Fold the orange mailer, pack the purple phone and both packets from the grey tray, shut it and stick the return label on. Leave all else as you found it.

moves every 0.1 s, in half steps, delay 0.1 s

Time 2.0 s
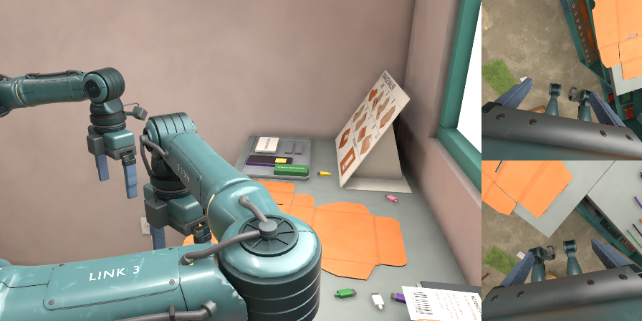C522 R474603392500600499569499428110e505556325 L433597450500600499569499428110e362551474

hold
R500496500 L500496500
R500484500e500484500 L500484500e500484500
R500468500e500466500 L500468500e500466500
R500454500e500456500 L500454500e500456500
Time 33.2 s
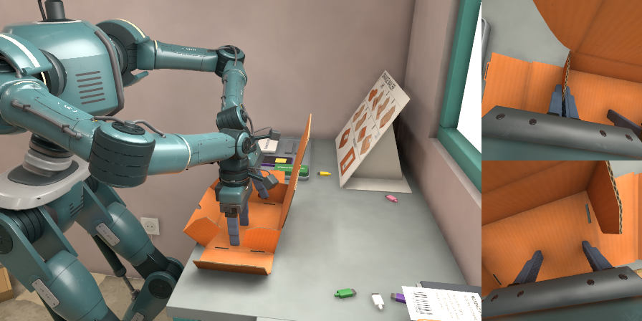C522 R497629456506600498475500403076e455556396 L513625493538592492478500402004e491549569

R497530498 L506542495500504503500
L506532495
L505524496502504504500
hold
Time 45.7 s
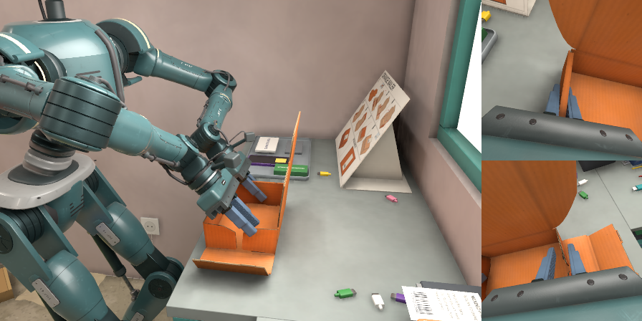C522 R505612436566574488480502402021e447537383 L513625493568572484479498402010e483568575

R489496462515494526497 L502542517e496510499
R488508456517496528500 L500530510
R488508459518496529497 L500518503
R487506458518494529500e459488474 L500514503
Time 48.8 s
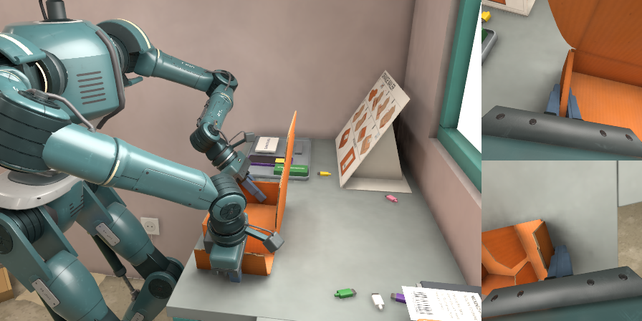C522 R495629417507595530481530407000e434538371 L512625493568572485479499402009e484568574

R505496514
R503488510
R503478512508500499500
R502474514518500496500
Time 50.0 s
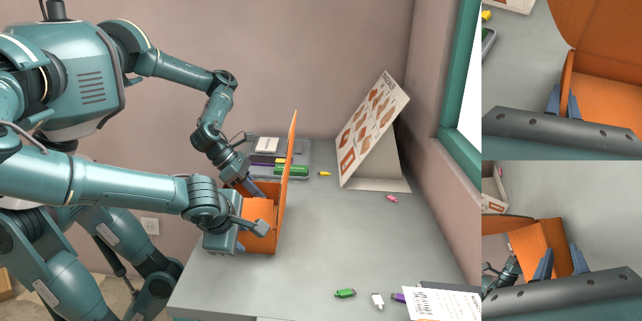C522 R499614431532572562485569429035e421545364 L512625493567572485480498402009e483568574

R515498534498516483500
R514504525492514487500
R510504523493512490505e540450520
R504504518493508492500
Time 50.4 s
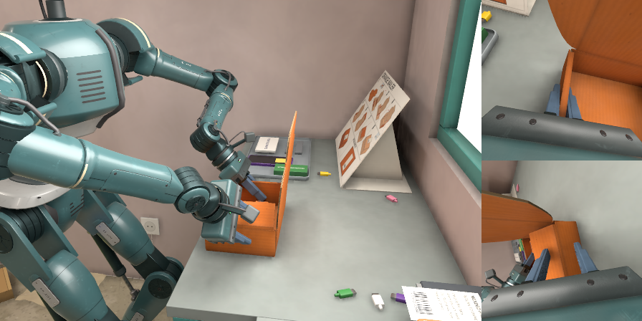C522 R502613438548568555485568429051e425538366 L512625493567572485480499402009e484568574

R500504513492506497500e514490508
R503506510492506497500e503510500
R504506508491506496500e494534495 Le496508499
R505506504489506494500e488542493 Le496512499
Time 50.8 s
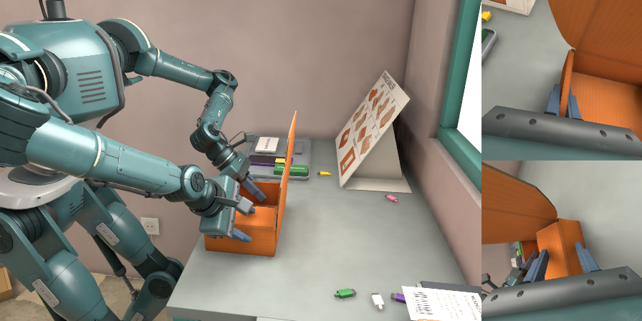C522 R502614441553569549485565426052e429535368 L512625493567572485480499402009e484568574

R505506504488506496500
R505508504484506495500
R504512505471508496500
R502514504459510494495
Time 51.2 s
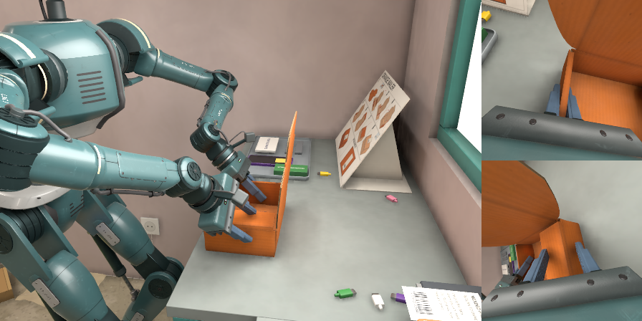C522 R503615442558572538483556419052e428543368 L512625493567572485480499402009e484568574

R502514504453508492500
R501518498452508494490
R501518498452506494500
R500520497456502492490 L500514503500500493500
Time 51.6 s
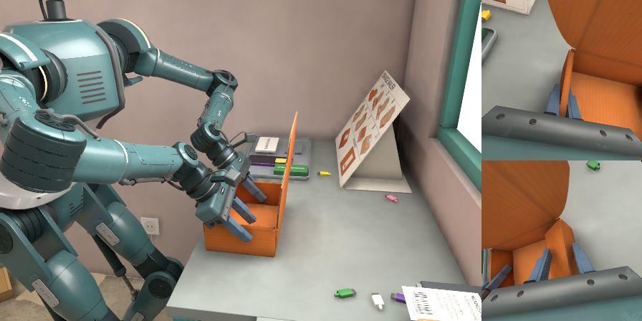C522 R503618441564577507479526406041e437546374 L512625493567573485480499402009e484568574

R499522492462502491489
R498522493470500493490
R497520490482500497488
R496518489493500500490
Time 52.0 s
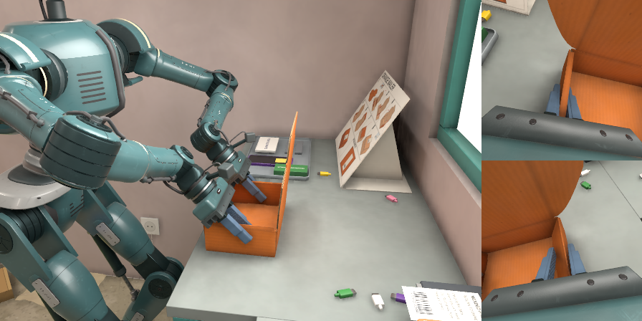C522 R503620440569571486479502402023e445549382 L512626493567573486480499402009e484568574

R495520486499500502490
R497522488499502504491
R497520488499502504492
R497518490499502504493
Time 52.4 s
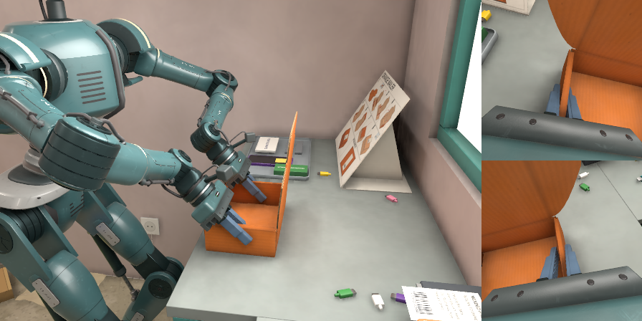C522 R503621439570570486480501402013e445550381 L512626493567573486480499402009e484568573

R498516493498502503494
R498516493498502503495
R498516493499502504495
R499514494499502504495
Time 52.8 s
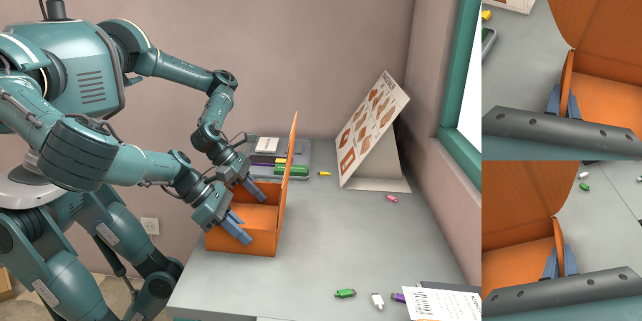C522 R503621438571570487480501402009e445550381 L512626493567573486480499402009e484568574

hold
R498514496
hold
hold
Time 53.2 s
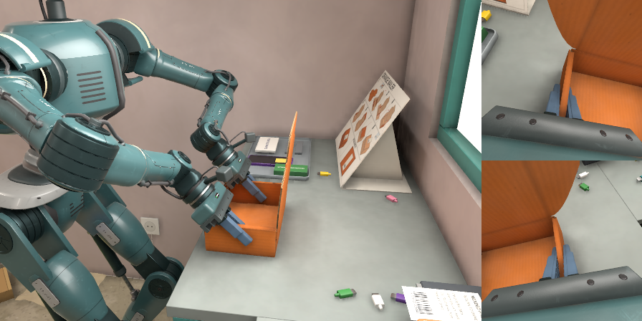C522 R503621438570570486480500402008e445550381 L512626493567573486480499402009e484568573

R498514496
hold
hold
hold
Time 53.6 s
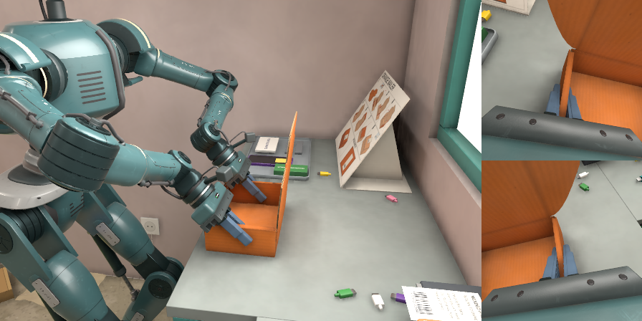C522 R502621438570570486480500402008e445550381 L512626493567573486480499402009e484568573

R498522499500502503508
R498528499
R498536496e504514508
R495540494501502506508e507504508
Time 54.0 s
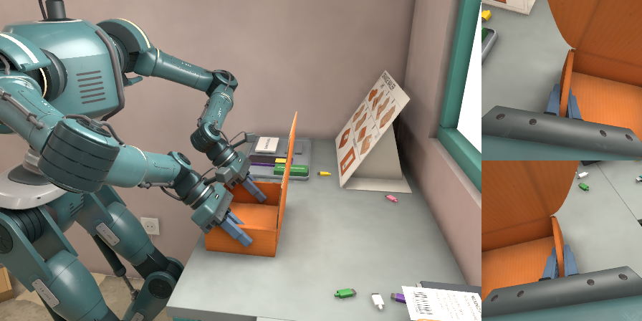C522 R503622438571569486480500402009e445551381 L512626493567573486480499402009e484568573

R494542491e513494512
R496542489e518486516
R495544486e522484521
R496542485e520490523
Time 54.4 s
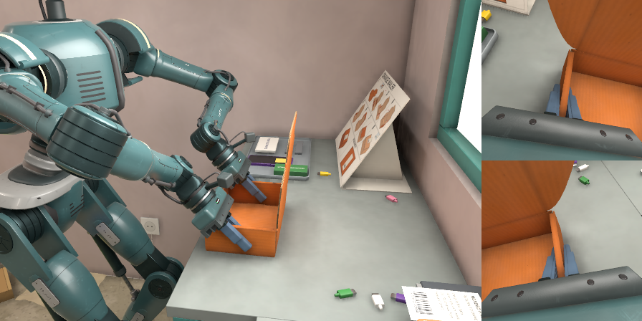C522 R502625438569571487480501402010e448547383 L512625493567573486480499402009e484568573

R495544484e514504518
R496544482e506518509
Re502522504
hold
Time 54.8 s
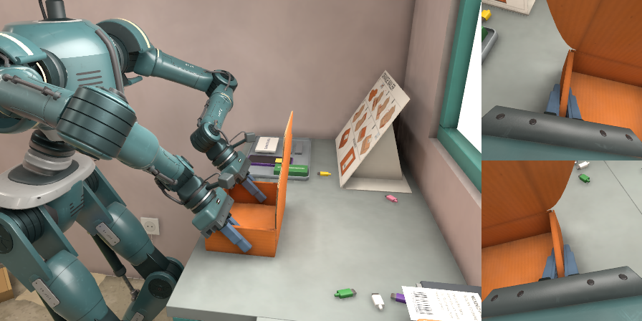C522 R502625438568572487480501402009e451541386 L512625493567573485480499402009e484568573

hold
R503514490496500495521 L503502502500500493521
R505486496498500496524 L502482501502500494526
R497448500498500496500 L486440505504500498500e510472507
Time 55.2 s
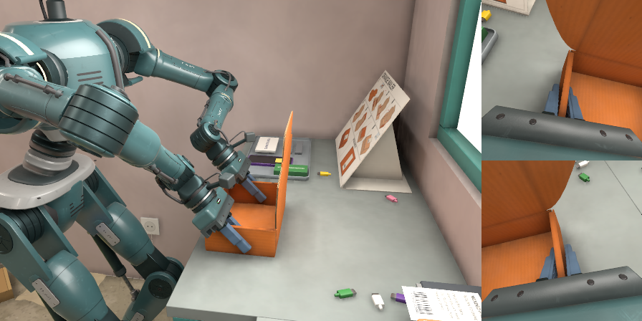C522 R502625438567573486480500402019e451540387 L512625493567573486480499402017e484568574

R482416501500500500507 L472404511505506504521e512448517
R472412487506508509500 L475416526512522511500
R475424466511520518494 L488452539521538516509
R481444448516530525500 L498478543522546517500
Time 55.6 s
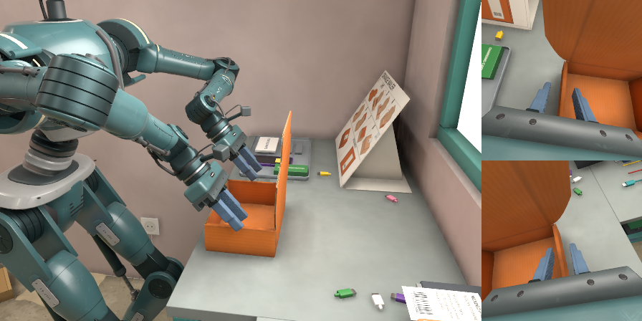C522 R498608436563576485475502403026e447529383 L508608496561577483469504405047e485559578

R485462436520536527494 L500492543522548517507
R486470432521538528500 L503498542524548515500
R487472433521538528494 L503498542524548515506
R487472433521538528500 L502498544522548517500
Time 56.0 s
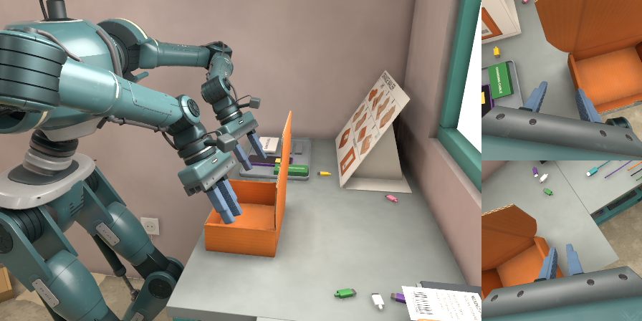C522 R494599422541590484449508414014e435521374 L508606506545587478436514425060e480548591

R487470433521540528495 L502500544521548516506
R486470435521540528500e465490484 L502500544521548516500
R488470436521538528494 L501498546524550515507e490472513
R487468438521538528500 L502496547524550515500
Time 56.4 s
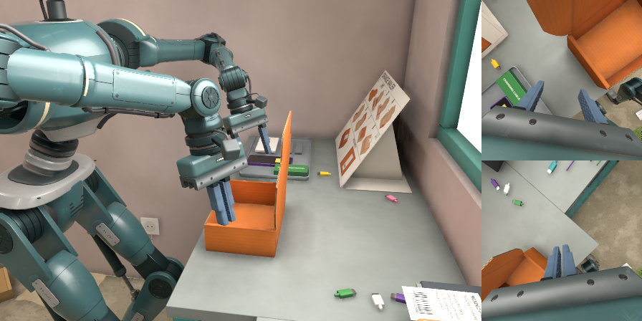C522 R491592407517598491425506435001e426519369 L509605515526594479412515456072e475542598

R487470443520536527500 L502496547521548516507
R494484465510522517500 L503498550522548517500
R498496489 L505498556524542515506
R498500499500500500500 L510502570521516516500
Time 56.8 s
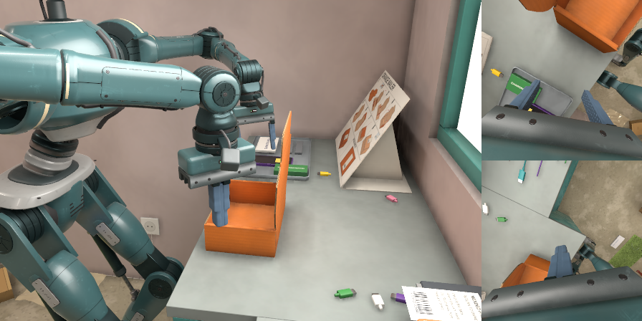C522 R489587398500600500412500452000e422519367 L510604526509599490401508493086e474538600

L516506579516486515500
L517508568510464510500
R502502501 L515512551505450504500
L513512540500444500500
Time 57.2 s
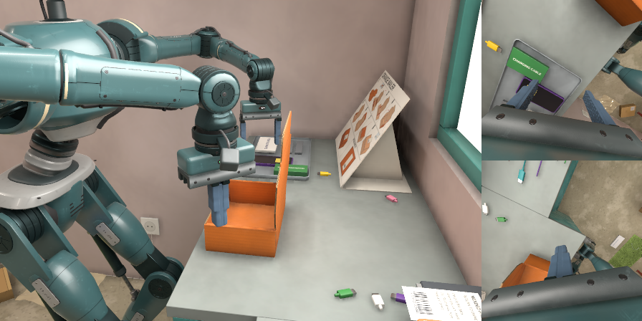C522 R489587398500600500412500452000e422519367 L513606542500600500402500479088e471538603

L512510537500444500500
L512510537500446500500e488494513
L513510540500446500500
L513510540500446500500
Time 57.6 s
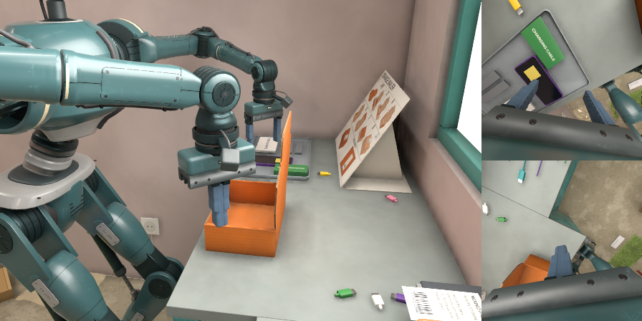C522 R489587398500600500412500452000e422519367 L516608550500600500420500440088e468538606

L511510538501446498500
L512510537501446498500
L514510538500444500500
L513510540500444500500
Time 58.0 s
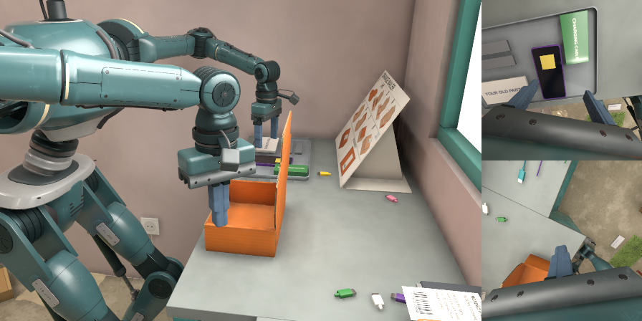C522 R489587398500600500412500452000e422519367 L518610559500600500451500413088e465539608

L511510536500450500500
L506506522500470500500
hold
hold
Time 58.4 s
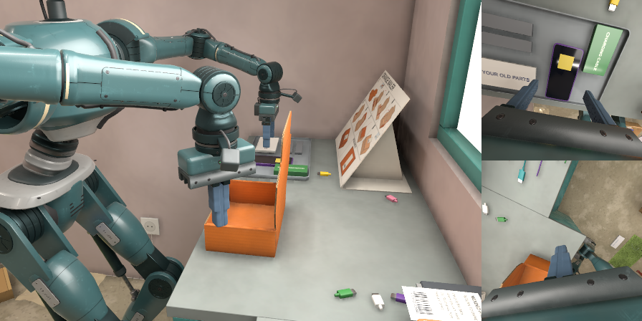C522 R489587398500600500412500452000e422519367 L520612565500600500479500402088e462540610

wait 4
R498498499
hold
R500500500
hold
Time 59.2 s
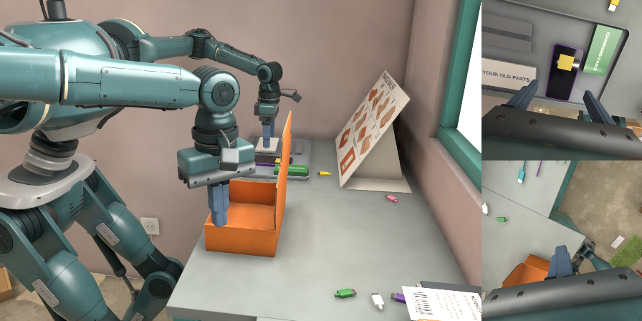C522 R489587398500600500412500452000e422519367 L520612565500600500479500402088e462540610

L501506498
L500538497
L500572497
L500574497
L501556498e513510490
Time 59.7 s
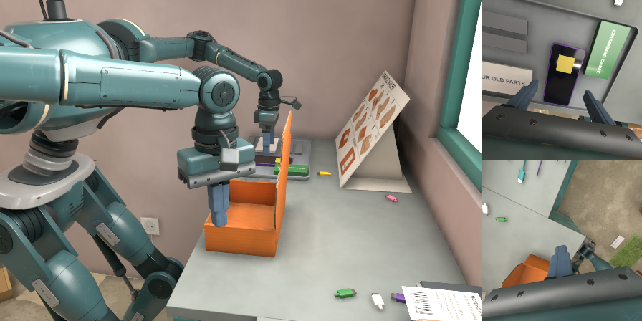C522 R489587398500600500412500452000e422519367 L520620564500600500479500402088e464542609

L500534500
L500518500
L500508500
L500502500
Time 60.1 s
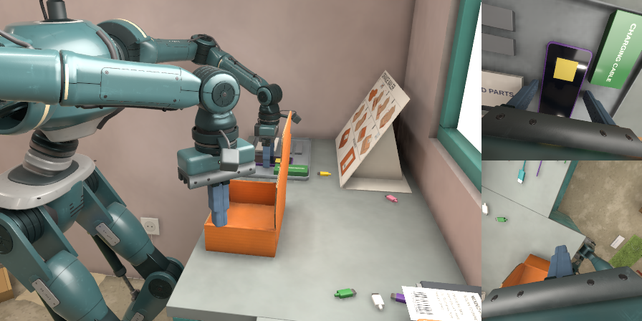C522 R489587398500600500412500452000e422519367 L520629564500600500479500402088e466544607

hold
L500500500500502500494
hold
L500502500500500500494
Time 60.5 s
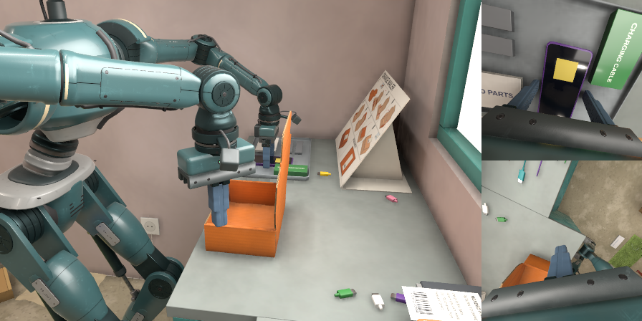C522 R489587398500600500412500452000e422519367 L520629564500600500478500402082e466544607

L500502500500500500494
L500500500500500500494
L500500500500500500494
L500500500500500500494
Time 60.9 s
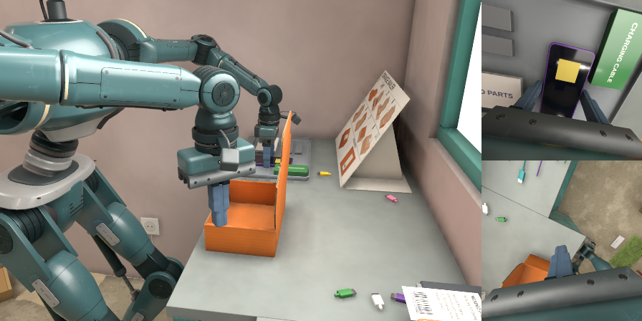C522 R489587398500600500412500452000e422519367 L520629564500600500478500402071e466544607

hold
hold
L500500500500500500494
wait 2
L500448500
L498402499500502500500
L495406486500518500500
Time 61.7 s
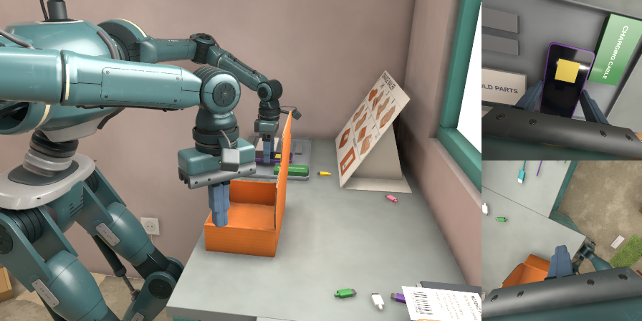C522 R489587398500600500412500452000e422519367 L521622564500600500478500402071e465543608

L491436476500536500500
L490464470500542500500
L490482470500544500500
L491490468500544500500e513490492
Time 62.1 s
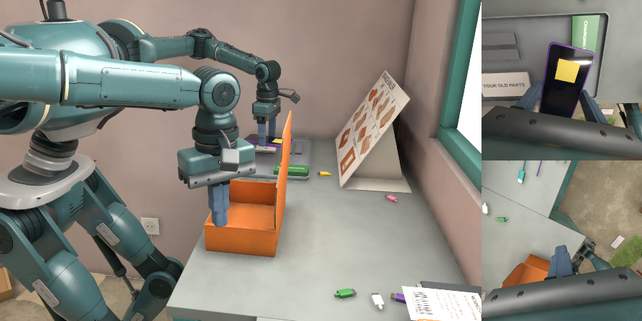C522 R489587398500600500412500452000e422519367 L518610559500600500453500412071e464540609

L491492468500544500500
L490492470500544500500
L488492469500544500500
L488492469500544500500
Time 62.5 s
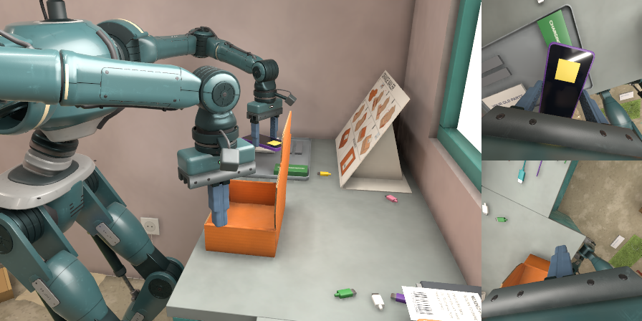C522 R489587398500600500412500452000e422519367 L516608552500600500426500433071e466538607

L490494470500542500500
L490494470500542500500
L490492470500544500500
L487492470500544500500
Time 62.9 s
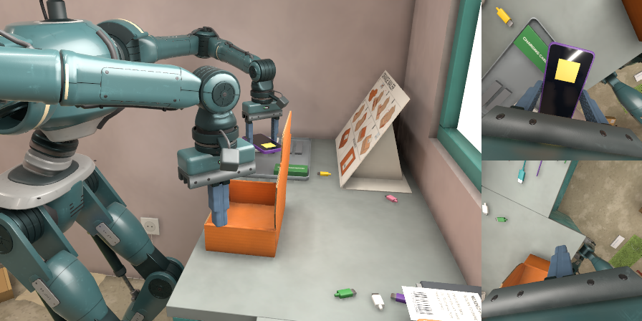C522 R489587398500600500412500452000e422519367 L514607545500600500408500461071e469538605

L488494469500544500500
L491494468500544500500
L488492466500544500500e519494484
L486492455500542500500e522490474
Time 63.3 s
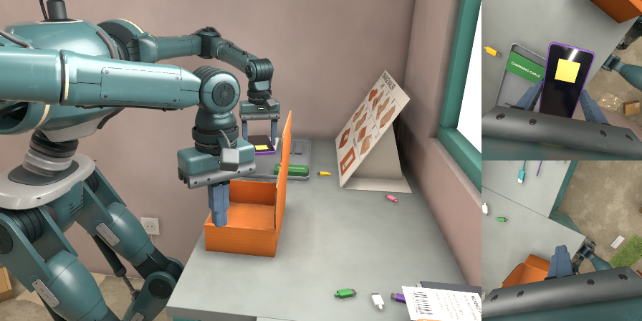C522 R489587398500600500412500452000e422519367 L511605538500600500400500494071e472538602

L486492442500540500500e532492464
L485496416500526500500e545498446
L483498392500510500500e556498425
L483500380500504500500
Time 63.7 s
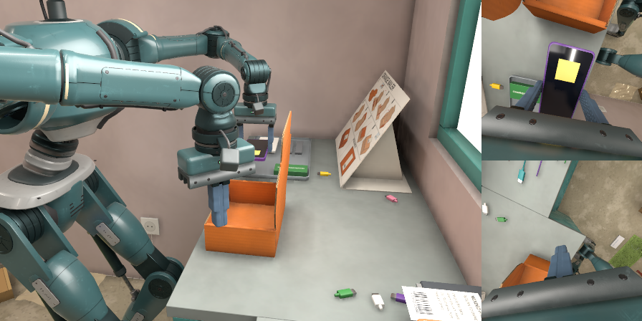C522 R489587398500600500412500452000e422519367 L508604523500600500402500518071e479537594

L483500380
L481500378
L481498381e537502393
L481500381e528500389
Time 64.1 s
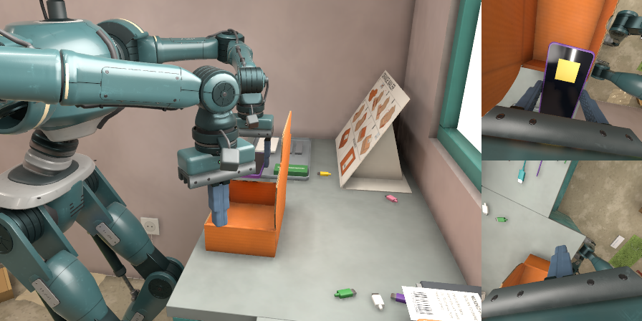C522 R489587398500600500412500452000e422519367 L503605496500600500402500520071e491538572

L481502381e518504386
L483520392e509514394
L487546410
L494580448
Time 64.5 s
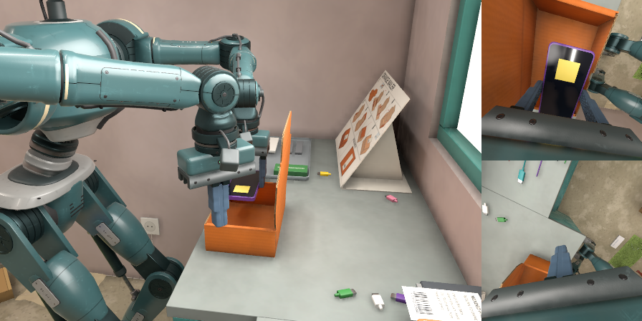C522 R489588398500600500412500452000e422519367 L499608471500600500402500520071e495539548

L499602484
L502586501
L502554504
L503528502
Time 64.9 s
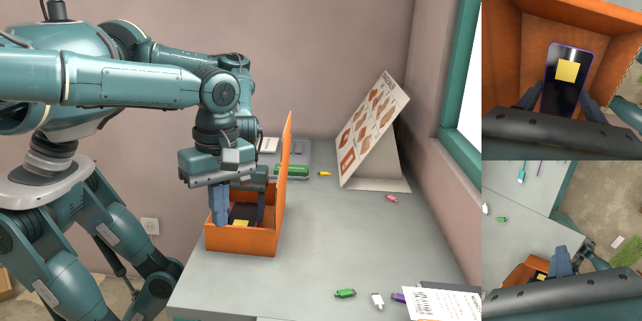C522 R489587398500600500412500452000e422520367 L499626466500600500402500519071e494550539

L500518503
L500510503
L500504500500500500513
L500502500
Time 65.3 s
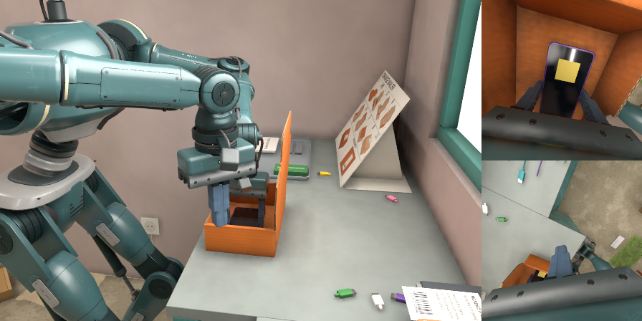C522 R489587398500600500412500452000e422520367 L499630467500600500402500519072e493553539

L499500502
hold
hold
hold
L500448500e506462502
